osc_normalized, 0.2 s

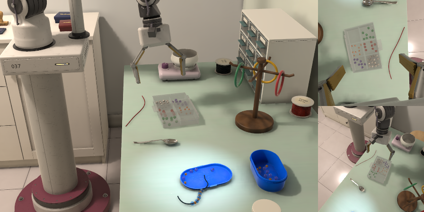R 360 487 110, 25 11 -96, 13 -99 -8, 144. Camera 1561 403 680, -87 5 -49, 7 100 -2

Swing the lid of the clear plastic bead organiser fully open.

[-0.031, 0.075, -0.074, 0.007, -0.006, 0.016, -1.00]
